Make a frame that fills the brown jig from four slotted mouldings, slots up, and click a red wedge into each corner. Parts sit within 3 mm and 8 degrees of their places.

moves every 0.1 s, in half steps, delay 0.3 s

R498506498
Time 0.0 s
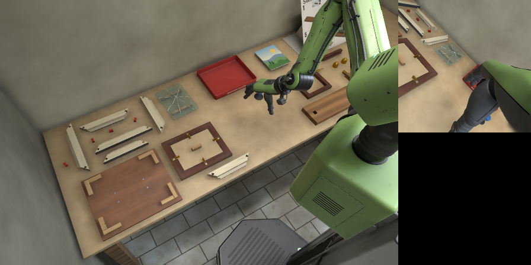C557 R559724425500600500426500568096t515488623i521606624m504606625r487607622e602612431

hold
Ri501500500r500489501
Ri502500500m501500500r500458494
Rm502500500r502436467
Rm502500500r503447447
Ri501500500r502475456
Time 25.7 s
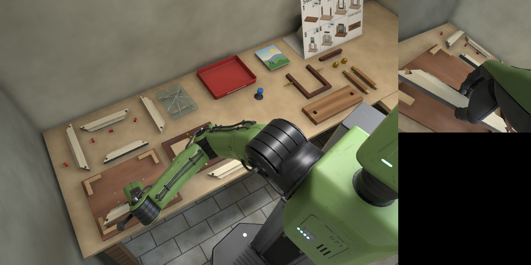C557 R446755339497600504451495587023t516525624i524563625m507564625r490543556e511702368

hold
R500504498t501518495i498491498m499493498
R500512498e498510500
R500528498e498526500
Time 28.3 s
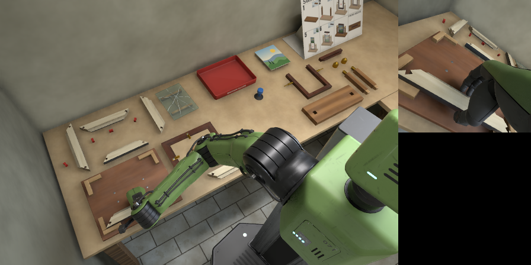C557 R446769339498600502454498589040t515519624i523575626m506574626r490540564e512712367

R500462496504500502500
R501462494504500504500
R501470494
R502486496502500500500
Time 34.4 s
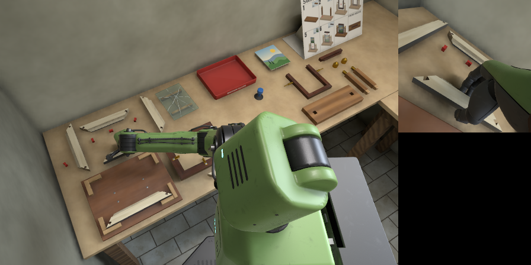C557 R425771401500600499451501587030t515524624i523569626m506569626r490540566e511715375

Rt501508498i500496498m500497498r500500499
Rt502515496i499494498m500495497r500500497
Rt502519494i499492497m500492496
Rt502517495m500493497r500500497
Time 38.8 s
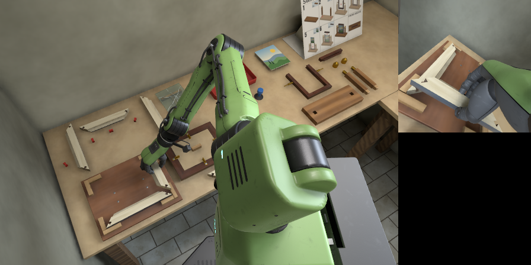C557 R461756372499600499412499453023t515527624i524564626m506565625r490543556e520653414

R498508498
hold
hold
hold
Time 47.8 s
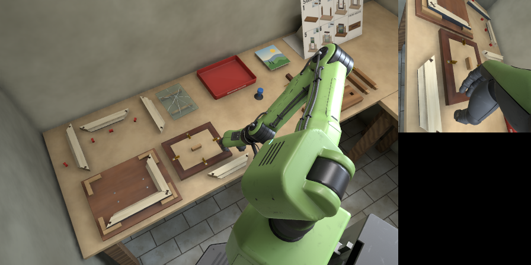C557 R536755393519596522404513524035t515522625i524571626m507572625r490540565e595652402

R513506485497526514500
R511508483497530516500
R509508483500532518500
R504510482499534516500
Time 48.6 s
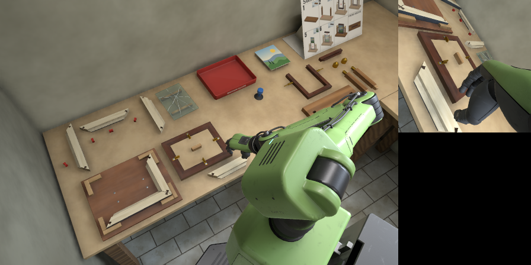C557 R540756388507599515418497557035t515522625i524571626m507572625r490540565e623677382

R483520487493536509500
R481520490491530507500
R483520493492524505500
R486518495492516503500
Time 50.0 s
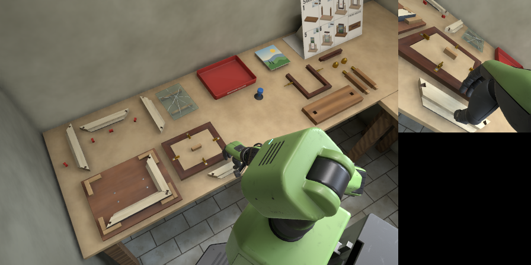C557 R534763383499600503450497587035t515522625i524571626m507572625r490540565e620719344

R500512500500500498500
R500520500
R498526500498500500500
R498530498498500500500
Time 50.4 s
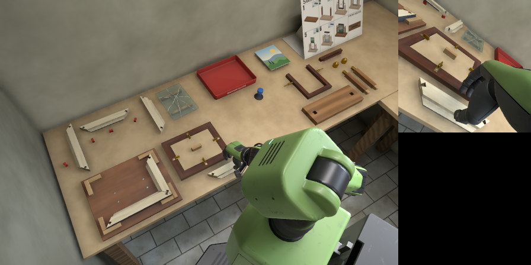C557 R534763383499600502450497587035t515522625i524571626m507572625r490540565e620718344

R500530498498500498500
R500528498t500505500i500494500m500496501
R500522498498500500500t500506500
R500516498i500493500m500495500
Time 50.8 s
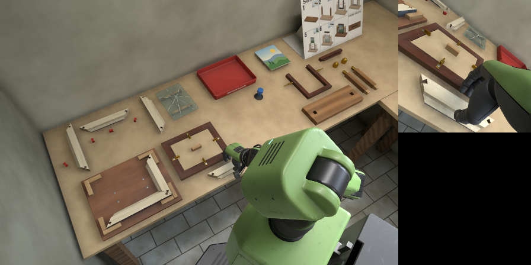C557 R534767383500600501450499587035t515522625i524571626m507572625r490540565e619720341

R500510498t500505500i500493500m500494500
Rt500500499i500498499m500494499
Rt500502499i499496499m500499499
Rt501510498i499494498m500497498
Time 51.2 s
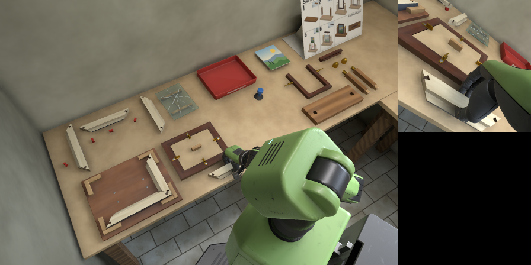C557 R534771383500600500450500587026t515526625i524567626m507568626r490540565e618722339

Rt502517496i499492498m499495498r500500497
Rt502521494i499490497m499493497
hold
Rt502519495r500500497
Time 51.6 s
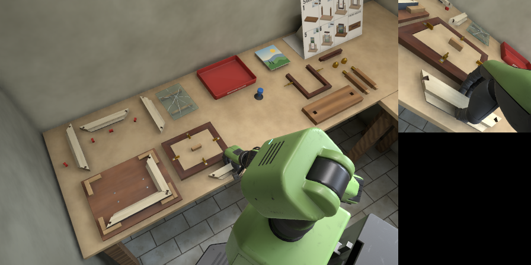C557 R534772383500600500450500587025t515525624i524565626m507565625r490540565e617722339

hold
Rr500500497
R500502500
R500494500r500501497
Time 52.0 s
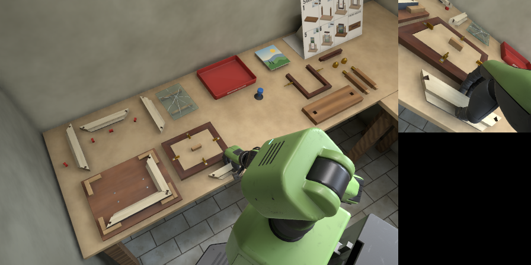C557 R534772383500600500450500587023t515527624i524564626m506565625r490540562e618722339

R500484500502500500500
R500470498504500502500
R500460496r500501498
R500458496504500502500
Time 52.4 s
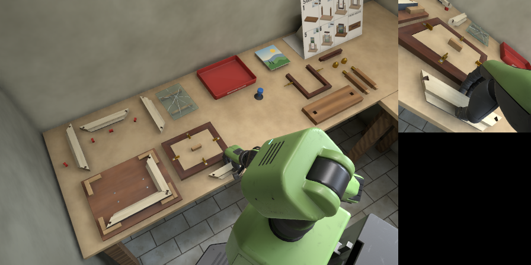C557 R534770383500600500450500587023t515527624i524564626m506565625r490541558e618722339

R500462496504500502500
R500478498
hold
hold
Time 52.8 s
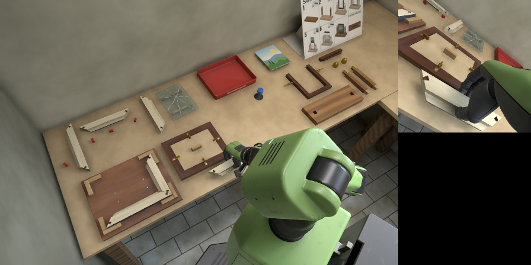C557 R534762383499600503450497587023t515527624i524564626m506565625r490542556e620718344

hold
R500498498
R500486498e500482500
R500470498e500466498
R500464498e500458500
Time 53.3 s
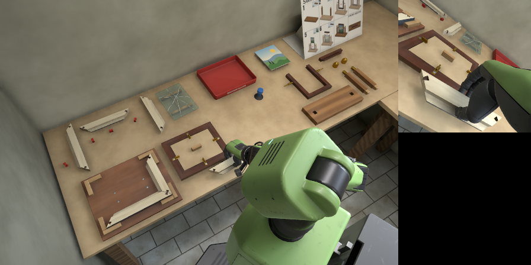C557 R534760383499600504450496587023t515527624i524564626m506565625r490542556e621717346

R500472498e500468502
R500488498
hold
hold
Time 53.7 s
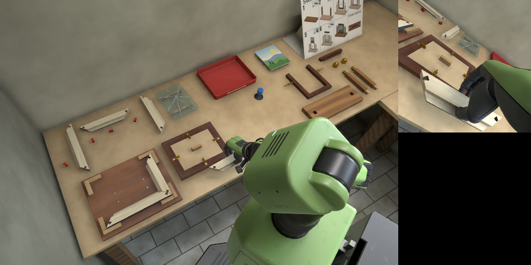C557 R534753383499600504450496587023t515527624i524564626m506565625r490542556e621711346

hold
hold
B500500502
B501500507
B503500517
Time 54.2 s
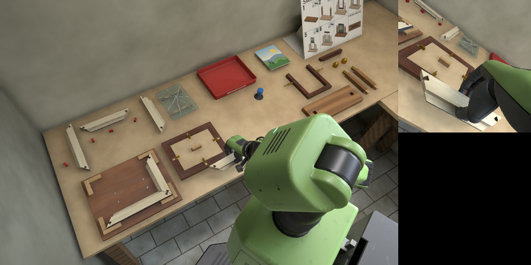C557 R534752383499600504450496587023t515527624i524564626m506565625r490542556e621709346

B505500527
R496504498 B506500535
B507500543
Ri498489497m500493498r500501500 B508500551
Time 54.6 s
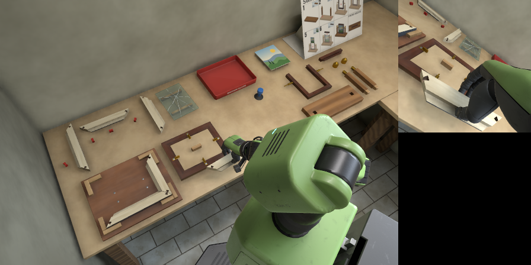C557 R530752383498600504447496585023t515527624i524564626m506565625r490542556e619709348

B509501559
B510501565
B511501570
R498502496 B512501574
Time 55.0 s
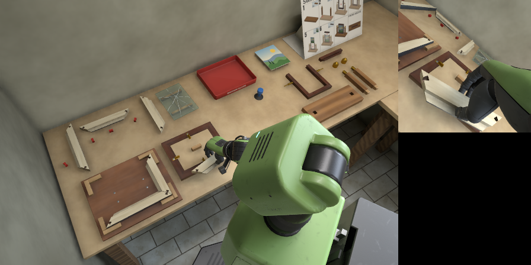C557 R513752381498600503436496577023t515527624i524564626m506565625r490543556e607709357

B513501577
B513501580
B513501581
B513501582
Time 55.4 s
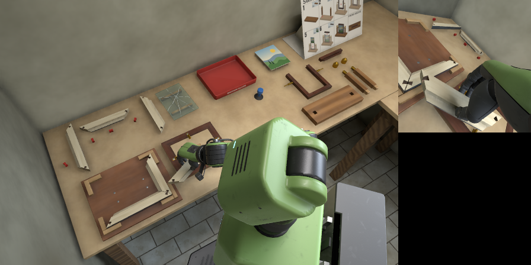C557 R491752374497600503423496564023t515527624i524564626m506565625r490543556e585710370

B513501582
B513501580
B512501576
B511501572
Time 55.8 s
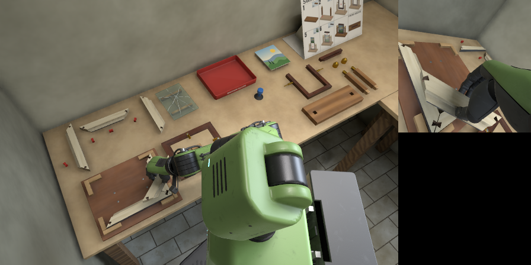C557 R465752360497600502410496543023t515527624i524564626m506565625r490543556e558710378

B511501567
B510501561
B508501554
R502504500 B507501547
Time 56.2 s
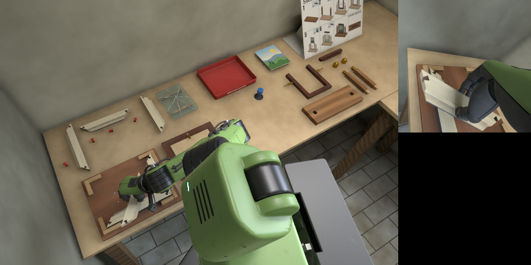C557 R442752339496600501402496519023t515527624i524564626m506565625r490543556e530710380

B506501539
B505501529
R502502500 B503501520
B501501511
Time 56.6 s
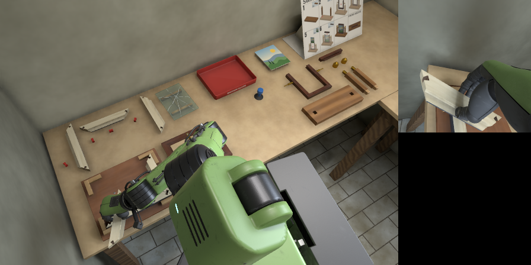C557 R432752325496600501400496505023t515527624i524564626m506565625r490543556e511710377

R504502502
hold
hold
hold
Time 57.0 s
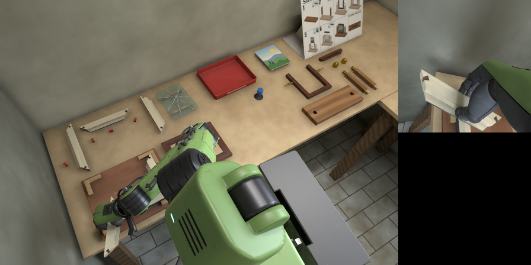C557 R428752318496600501400496499023t515527624i524564626m506565625r490543556e503709375

R493504511500496504500 B500500500
R486504523501494506500
R481504532501490506500
R473502534501484506500
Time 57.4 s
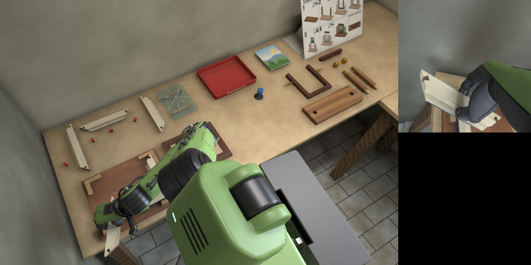C557 R429752318496600500400496498023t515527624i524564626m506565625r490543556e503709376

R465502533500480504500
R457502532500480500500
R449506532500480496500
R445512533501478494500
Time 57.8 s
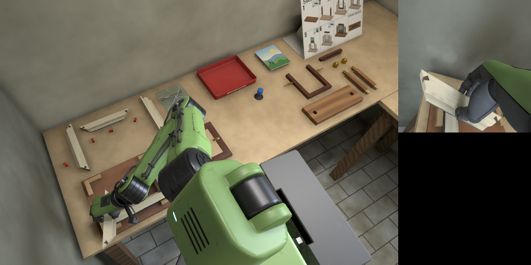C557 R424752324492600500401492491023t515527624i524564626m506565625r490543556e493693388

R449522534503474492500
R457530538503472490500
R475534536503476490500
R493532531503480492500
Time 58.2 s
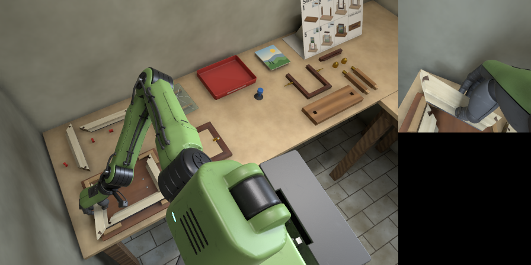C557 R414753332494600499403494475023t515527624i524564626m506565625r490543556e469667394

R502526522501484494500
R503520516502488496500
hold
hold
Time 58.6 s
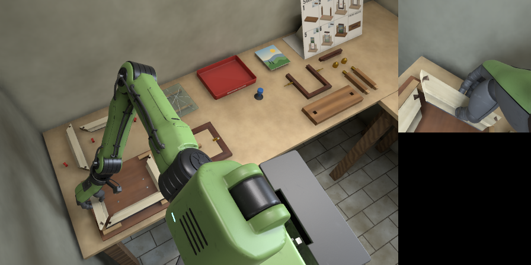C557 R409759341501600501410502457023t515527624i524564626m506565625r490543556e458657391

hold
hold
hold
hold
hold
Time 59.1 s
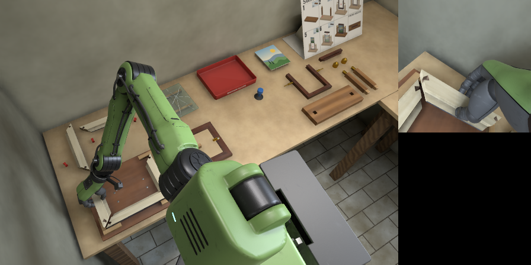C557 R409761342503600502412503453023t515527624i524564626m506565625r490543556e458656391

R498508500
R500510504500502500500
hold
hold
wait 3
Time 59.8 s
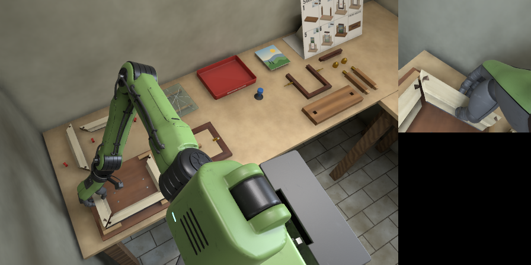C557 R410761343503600502411503454023t515527624i524564626m506565625r490543556e458657391

R498510496
R498522496e500516500
R498538498e500532500
R498544498e498538500
R498538496e496530498
hold
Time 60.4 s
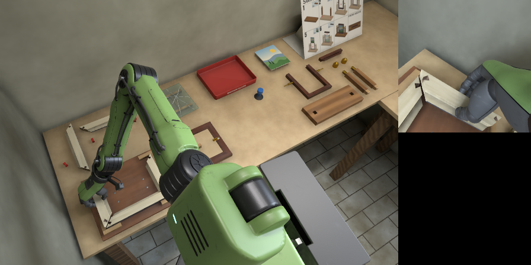C557 R410763343503600502411503454023t515527624i524564626m506565625r490543556e458658391

R498508496
hold
hold
hold
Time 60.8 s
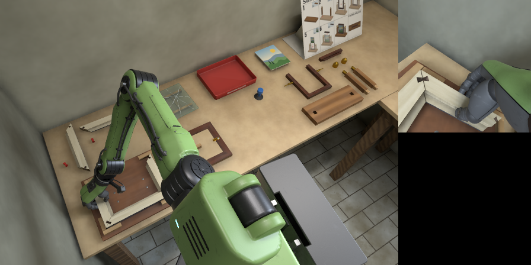C557 R410769343503600502411503454023t514526625i524563626m506565625r490543556e458664391

R498508498t501511498i499495499m500496499
Rt500501500i500499500m500499500
Rt500499500i500501500m500501500
Rt500498500i500503500m500503500
Rt500497500i500504500m500504500
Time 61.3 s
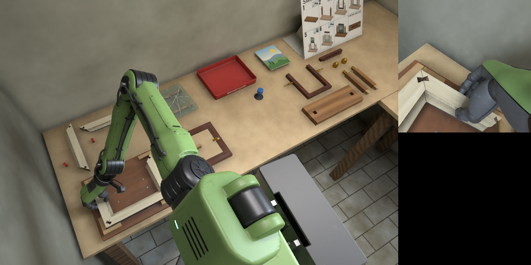C557 R410769343503600502411503454023t514526625i524563626m506564625r490543556e458664391

Rt500495500i500508500m500506500r500499502
Rr500499505
Rt501498500r500499505
Rt501501499i500501499r500499505
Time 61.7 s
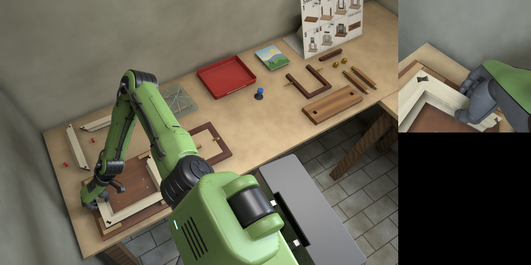C557 R410769343503600502411503454030t514522625i524567626m506568625r490543556e458664391

Rr500499505
R498504496502500502500t500498500i500503500m500504500r500499504
R497500494504500504500t500498500r500499503
R499496492511500507500
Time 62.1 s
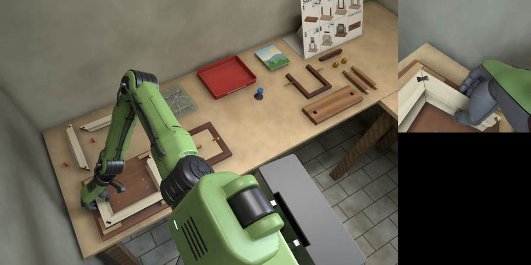C557 R410769343503600502411503454037t515520625i524572626m506571625r490542561e458665391

R501488490519500508500
R491478493523502512500
R468466503524510518500
R446466523520516520500
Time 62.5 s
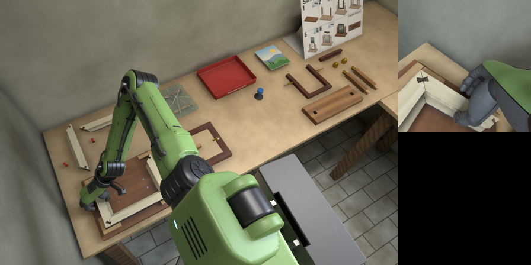C557 R410768342499600507411503455041t515519624i524575626m507575625r490540566e459665391

R434480550516518519500
R432498572511518513500
R435508586507516509500
R437512590505512508500
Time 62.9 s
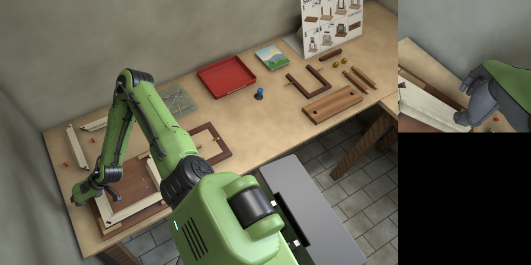C557 R401760346488597523408498462042t515519624i524575626m507575625r490540566e456663390

R442512593503510506500
R444508591498504502500
R445504589494498497500
R453498582489494493500
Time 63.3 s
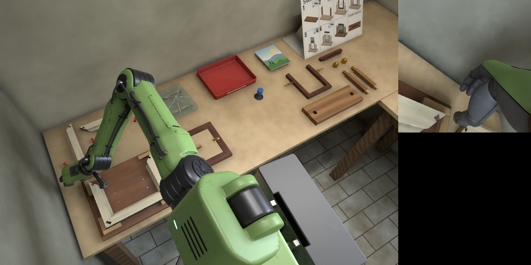C557 R388761365485594529404493472042t515519624i524575626m507575625r490540566e456663390

R460488574485490491500
R467476563483488491500
R471464555483488491500
R476452548483488489500
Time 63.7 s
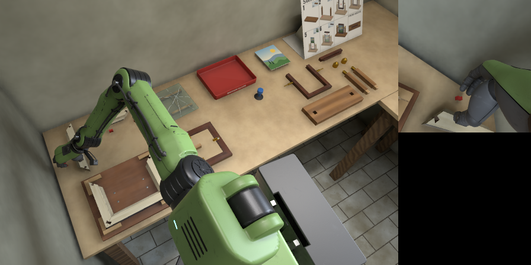C557 R377760383487596523405495470042t515519624i524575626m507575625r490540566e454661389

R480442546483486489500
R486432543483486489500
R493422541483486487500
R501420536485488489500
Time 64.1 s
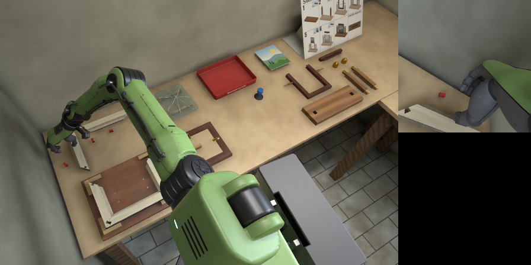C557 R372750395493599510407497462042t515519624i524575626m507575625r490540566e451658388

R506428528487490491500
R508440519489492493500
R507456513494494495500
R505474510496498496500
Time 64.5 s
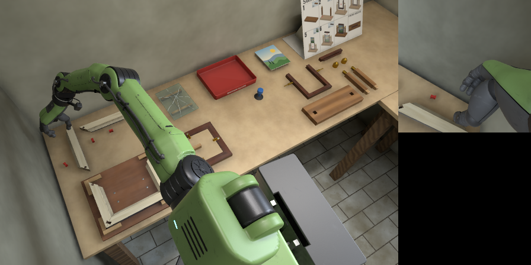C557 R371736402499600499411499455042t515519624i524575626m507575625r490540566e447655385

R502490504
R500500500500500498500
hold
hold
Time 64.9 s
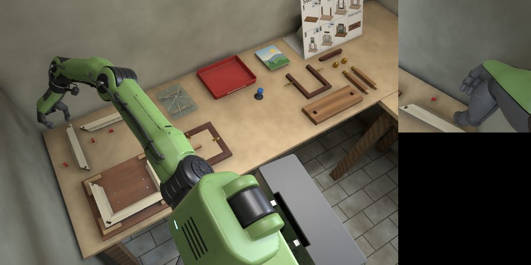C557 R373725405503600493413500451042t515519624i524575626m507575625r490540566e446654384

hold
hold
R498502502
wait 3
R500504502
R500512502e500510500
R500526500e500524500
R498540500e500536500
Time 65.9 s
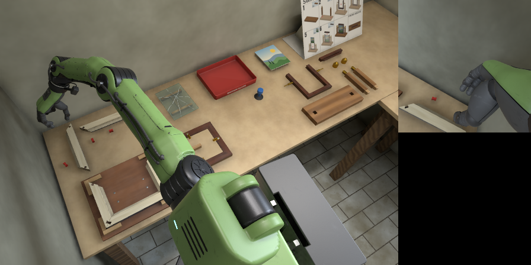C557 R373725405504600493413500451042t515519624i524575626m507575625r490540566e446653384

R496550500e500542500
R498558500e500546500
R498556502e500546500
R498552502e500544500
